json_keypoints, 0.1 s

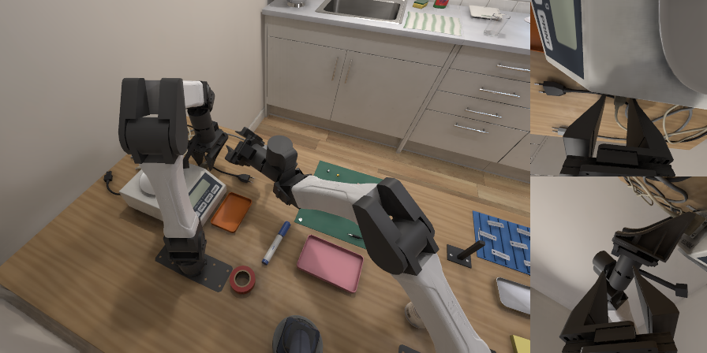R 377 337 151, 26 96 9, -75 26 -61, 45. L 331 428 47, 8 0 -100, 2 100 0, 38. Camera -90 31 641, 59 26 -76, 41 -91 0
{"right": {"points": [346.1, 221.8, 139.2, 401.3, 328.8, 170.3, 352.4, 345.7, 130.7]}, "left": {"points": [320.9, 428.1, 167.1, 331.1, 457.2, 47.6, 330.1, 399.6, 47.4]}}

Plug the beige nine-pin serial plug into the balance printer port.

{"right": {"points": [345.9, 221.7, 139.0, 401.1, 328.7, 170.0, 352.2, 345.6, 130.5]}, "left": {"points": [320.6, 427.9, 167.7, 330.9, 459.6, 48.3, 329.8, 396.9, 48.0]}}
